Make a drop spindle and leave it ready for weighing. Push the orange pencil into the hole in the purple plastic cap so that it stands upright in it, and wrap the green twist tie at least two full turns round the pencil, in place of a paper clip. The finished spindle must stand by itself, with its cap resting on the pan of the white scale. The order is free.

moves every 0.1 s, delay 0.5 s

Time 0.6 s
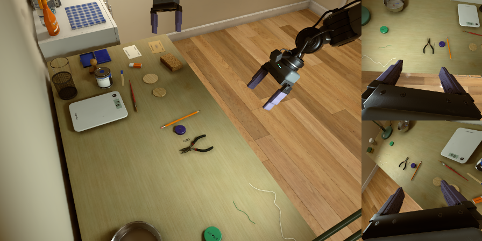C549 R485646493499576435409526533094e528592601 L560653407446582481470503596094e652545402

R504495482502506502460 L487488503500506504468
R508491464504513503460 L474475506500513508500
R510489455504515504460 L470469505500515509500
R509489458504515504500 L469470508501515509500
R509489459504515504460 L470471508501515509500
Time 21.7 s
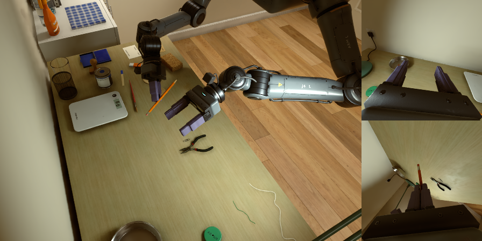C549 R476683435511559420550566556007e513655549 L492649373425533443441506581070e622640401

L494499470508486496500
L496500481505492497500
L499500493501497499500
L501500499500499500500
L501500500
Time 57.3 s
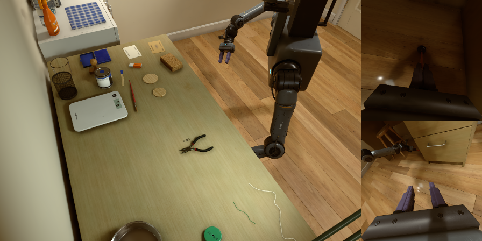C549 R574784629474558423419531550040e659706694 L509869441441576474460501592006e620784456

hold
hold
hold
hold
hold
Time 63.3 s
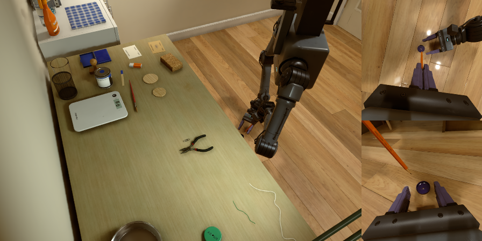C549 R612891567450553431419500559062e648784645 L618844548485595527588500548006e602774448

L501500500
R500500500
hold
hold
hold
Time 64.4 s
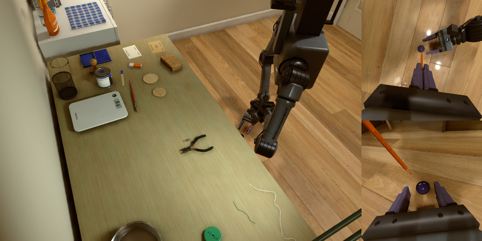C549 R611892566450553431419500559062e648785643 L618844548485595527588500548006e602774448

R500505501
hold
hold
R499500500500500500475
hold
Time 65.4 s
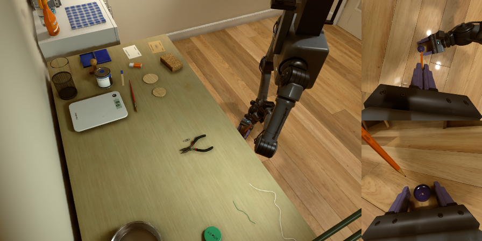C549 R607898560450553432420500560062e647789631 L618844547485595527588500548006e602774448

hold
R500500500500500500504
hold
R500500501
hold
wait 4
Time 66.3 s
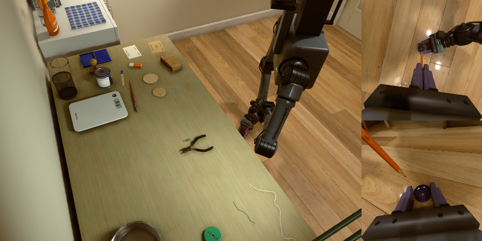C549 R607898561450553432420500560044e647789632 L618844547485595527588500548006e602774448

R500492500
R500484500502500501500
R501484500505500503500
R503486498508500505500
R505487495511500506500
R505488494512500507500
R505490494511500507500
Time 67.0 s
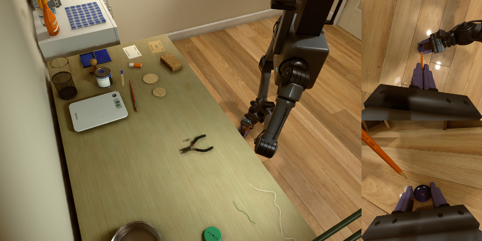C549 R607895560449554433420499560044e647787637 L618844547485595527588500548006e602774448

R504491496510500506500
R502494498507500504500e496500498
R500497499e492500498
hold
R500500499500500500500
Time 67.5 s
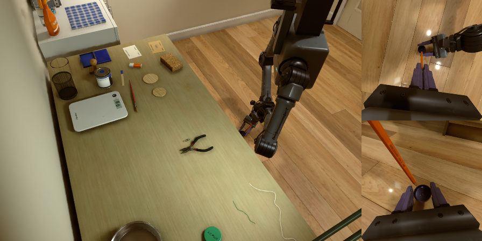C549 R609888558443560444421478557044e648786642 L618844547485595527588500548006e602774448

hold
hold
hold
hold
R500494498
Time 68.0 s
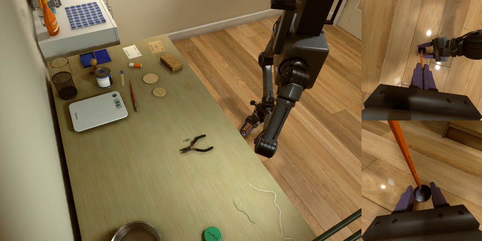C549 R610886558441561448422472555044e646786641 L618844547485595527588500548006e602774448

R500489496
R501490497
R501492498
R501492498
R501492497
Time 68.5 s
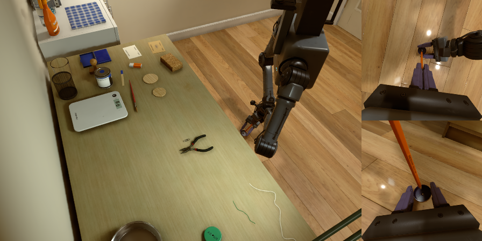C549 R610885557441561448422472556044e646785642 L618844547485595527588500548006e602774448

R501492497
R501492497
R501492498
R501491498
R502491497
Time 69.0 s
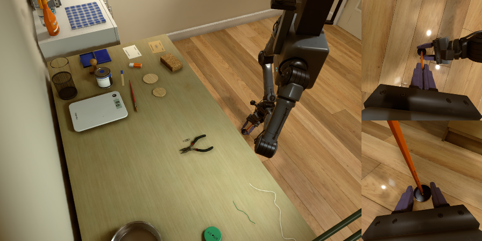C549 R611880556441561448422472556044e646784644 L618844547485595527588500548006e602774448

R502491496
hold
R501497499
hold
hold
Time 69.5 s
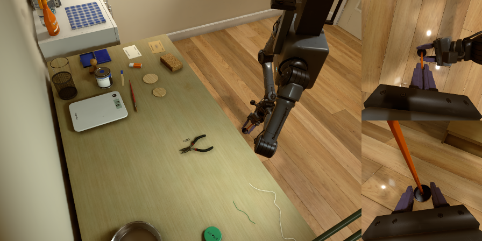C549 R611876555441562448422471555044e646784647 L618843547485595527588500548006e602774448

hold
hold
hold
hold
hold
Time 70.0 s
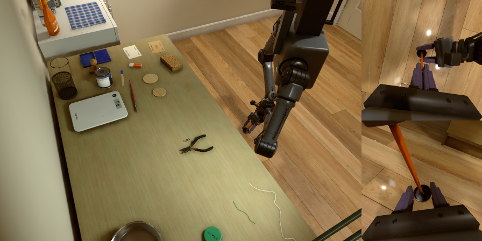C549 R611874554441561448422472556044e646783647 L618844547485595527588500548006e602774448

hold
hold
hold
hold
hold
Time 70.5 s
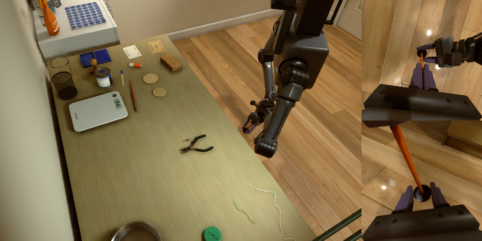C549 R611874554441561448422472556044e646783647 L618844547485595527588500548007e602774448

hold
hold
hold
hold
hold
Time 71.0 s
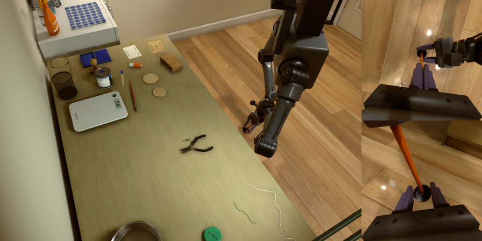C549 R611874554441561448422472556044e646783647 L618844547485595527588501548006e602774448

hold
hold
hold
hold
hold
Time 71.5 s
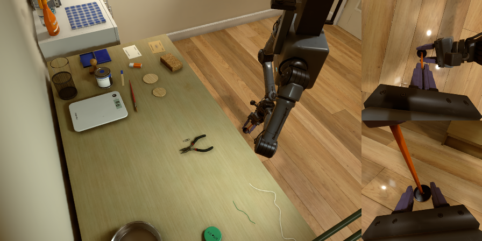C549 R612874554441561448422472556044e646783647 L618844547485595527588500548007e602774448

L500500500500500499500
hold
R501500499
hold
hold
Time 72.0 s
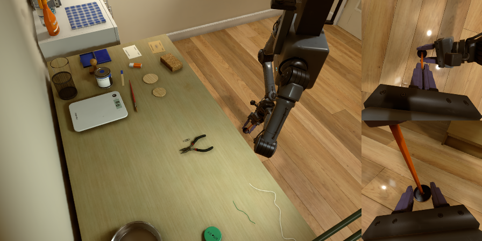C549 R611874554441561448422472555044e646783647 L618844547484595527588501548006e602774449

hold
hold
hold
L501500500
hold
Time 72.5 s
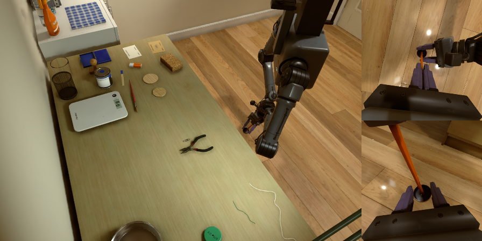C549 R612874554441561448422472556044e646783647 L618844547485595527588500548006e603774448

hold
hold
hold
hold
hold
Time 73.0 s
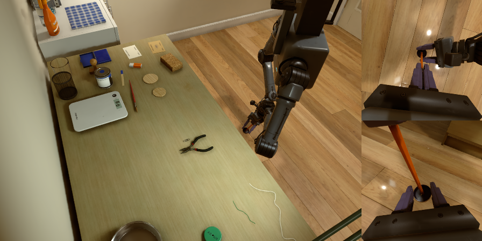C549 R612874554441561448422472556044e646783647 L618844547485595527588500548007e603774448

hold
hold
hold
hold
hold
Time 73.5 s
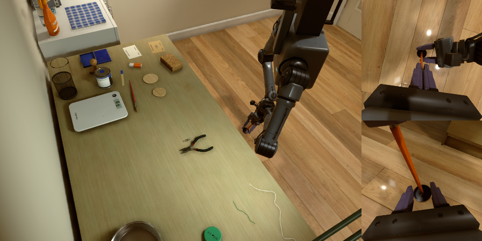C549 R611874554441561448422472556044e646783647 L618844547485595527588500548007e603774448

hold
hold
hold
hold
hold
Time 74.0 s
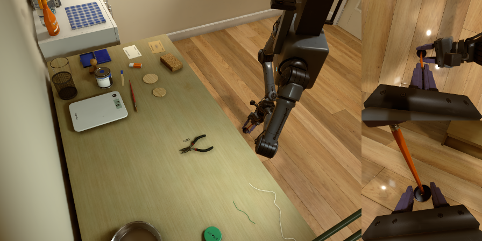C549 R611874554440561448422471556044e646783647 L618844547485595527588500548007e603774448

hold
hold
hold
hold
hold
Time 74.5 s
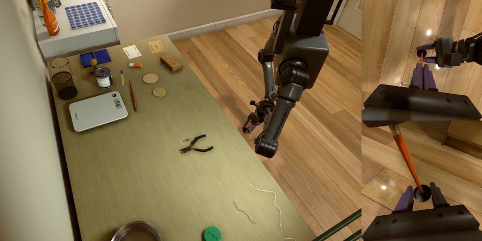C549 R611874554441561448422472556044e646783647 L618844547485595527588500548006e603774448

hold
hold
hold
hold
hold
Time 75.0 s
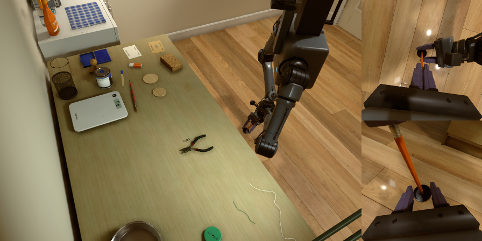C549 R611874554441561448422472555044e646783647 L618844547485595527588500548006e603774448

hold
hold
hold
hold
hold
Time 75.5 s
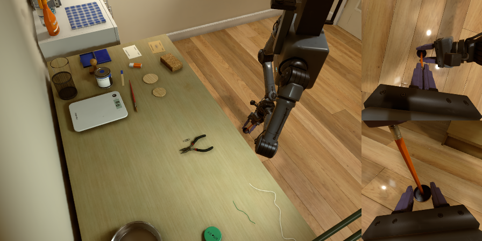C549 R611874554441561448422472555044e646783647 L618844547485595527588500548006e603774448

hold
hold
hold
hold
hold
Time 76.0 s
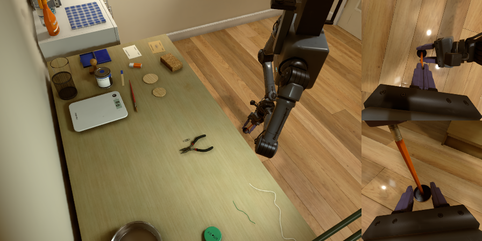C549 R611874554441561448422472555044e646783647 L618844547485595527588500548004e603774448

hold
hold
hold
hold
hold
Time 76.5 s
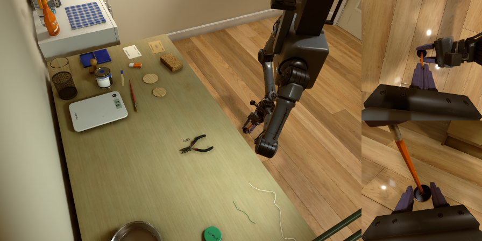C549 R611874554441561448422472555044e646783647 L618844547485595527588500548004e603774448

hold
hold
hold
hold
hold
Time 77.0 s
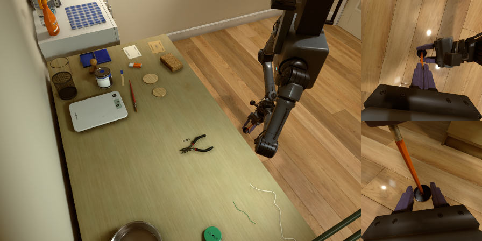C549 R611874554441561448422472555044e646783647 L618844547485595527588500548004e603774448

hold
hold
hold
hold
hold
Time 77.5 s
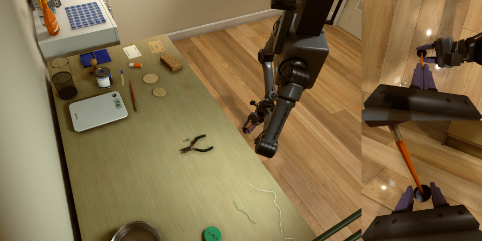C549 R611874554441561448422472555044e646783647 L618844547485595527588500548004e603774448

hold
hold
hold
hold
hold
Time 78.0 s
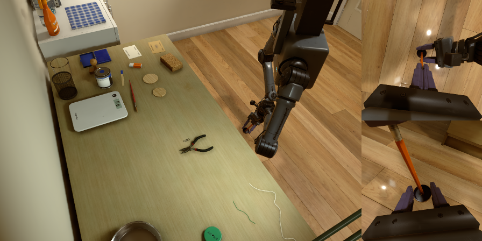C549 R611874554441561448422472555044e646783647 L618844547485595527588500548004e603774448

R500500500500500500519
hold
hold
hold
hold
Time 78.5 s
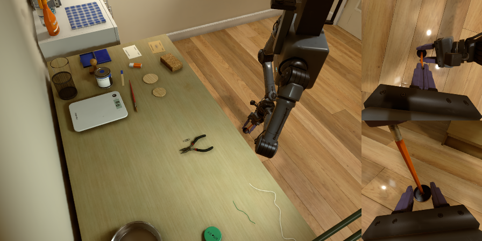C549 R611874554441561448422472555044e646783647 L618844547485595527588500548004e603774448

hold
R502499502
R510494511
R518488522499500500500
R515480527496500498500
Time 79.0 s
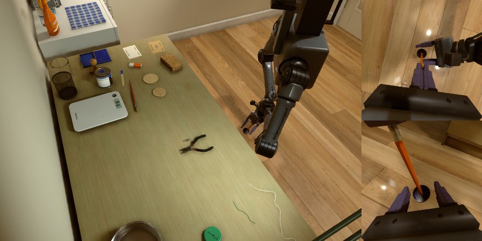C549 R611874554441561448422472555063e646783647 L618844547485595527588500548004e603774448

R505472525493500497500 L499499502501500500500
R488467517489500496500 L488492498507500502500
R473463508486500494500 L477484492514500505500e486476475
R466461502485500493500 L472480488517501506500
R466461501484500493500e481474525 L473480488517501506500
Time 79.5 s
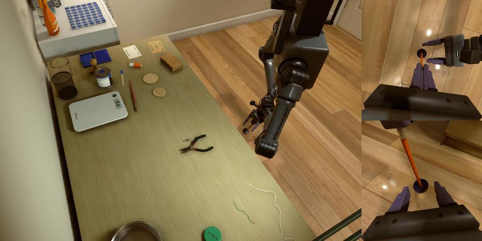C549 R617869562442561446421474556063e648779656 L618844547485595527588500548004e603774448

R470462504484500493500 L476480490517500505500
R472462508484500493500 L478480493517500505500
R472462508484500493500 L478479494517501506500
R469462507485500493500 L476479492517501506500
R468461505485500494500 L474479489517500505500
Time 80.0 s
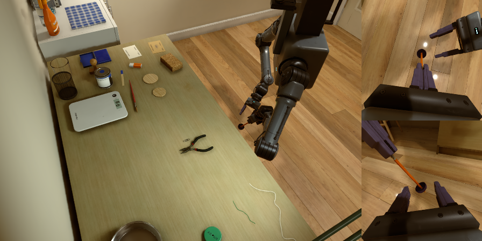C549 R604849567447551432420498560063e641765673 L607836543478585549588496547004e599762435

R468461504484500494500 L474479489517500505500
R469462505484500493500 L476479490517501506500
R470461507485500493500 L477478491517501506500
R470461508485500493500e492485506 L477479490517500506500
R469461507485500493500 L476478490517500506500
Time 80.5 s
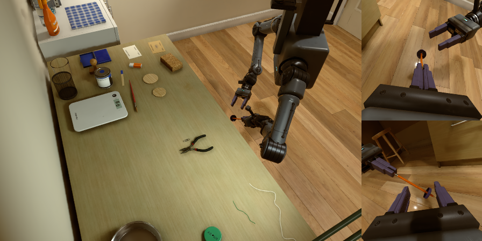C549 R588827571453536419422526557063e636752683 L594824539471562573589490544005e600745422

R468461507485500493500 L476478489517500505500
R469461506484500494500 L476478489517500505500
R470462503485501494500 L477478489517501506500
R472465497486501493500 L477478489517500506500
R475468489487500494500 L476478488517500506500
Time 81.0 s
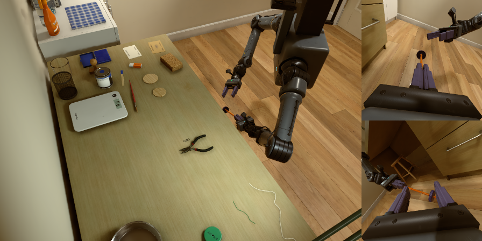C549 R571805575457517411428552545063e632744686 L581812533467532589591486539005e601736417

R478473483488500495500 L476478487517500505500
R482478477489501496500 L476477487517500505500
R485481475491501496500 L477478487517500506500
R488483475492500496500e483511486 L479479488516500506500
R489486478493500497500 L481481490515500505500
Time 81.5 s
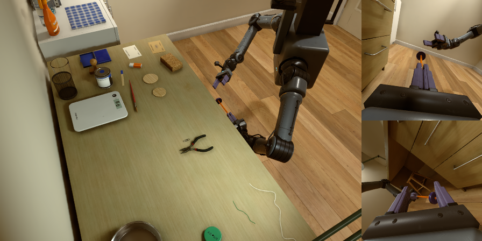C549 R555785574457497410436571528063e628744685 L567800527466498594593484533005e601737418

R493491487496501498500 L487488493510500503500
R497496495498501499500 L494495497504500501500
hold
hold
hold
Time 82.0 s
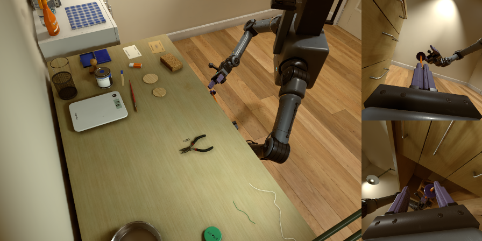C549 R546774561456484412442580514063e620751678 L554787519470464588595484526004e600745422

hold
hold
hold
L500500501
hold
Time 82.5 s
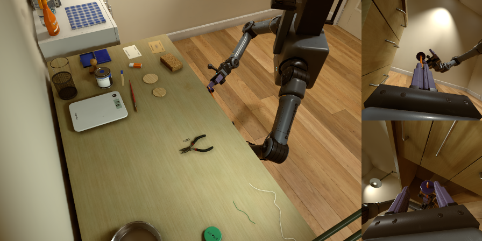C549 R546773560455483412442580514063e619752677 L554786519469463588595484526004e600747423

hold
hold
hold
hold
hold
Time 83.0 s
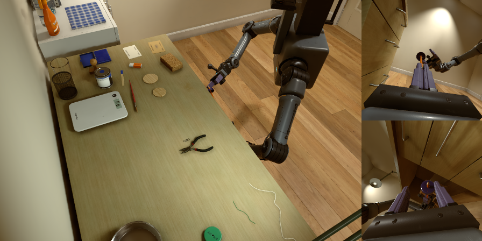C549 R546773560455483412442580514063e619752677 L553786519469463588595484526004e600747423

hold
hold
hold
hold
hold
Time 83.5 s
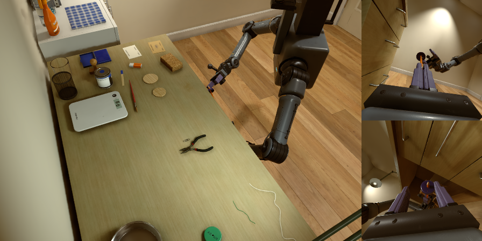C549 R546773560455483412442580514063e619752677 L553786519469463588595484526004e600747423

hold
hold
hold
hold
hold
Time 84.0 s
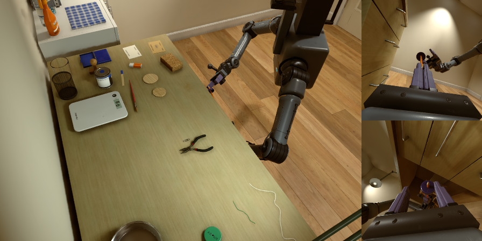C549 R545773560455483412442580514063e619752677 L553786519469463588595484526004e600747423

hold
hold
hold
hold
hold
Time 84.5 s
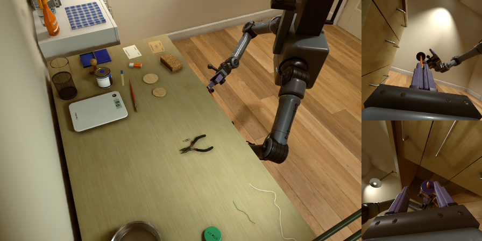C549 R546773560455483412442580514063e619752677 L553786519469463588595484526004e600747423

hold
hold
hold
hold
hold
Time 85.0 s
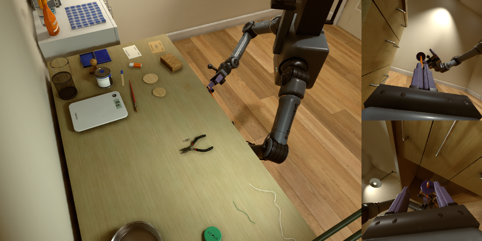C549 R546773560455483412442580514063e619752677 L553786519469463588595484526004e600747423

hold
hold
hold
hold
hold
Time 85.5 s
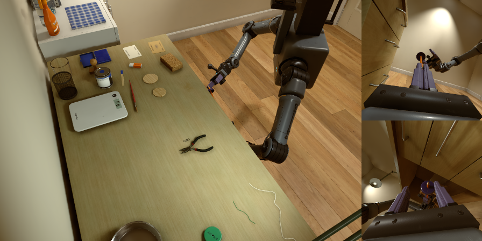C549 R546773560455483412442580514063e619752677 L553786519469463588595484526004e600747423

hold
hold
hold
hold
hold
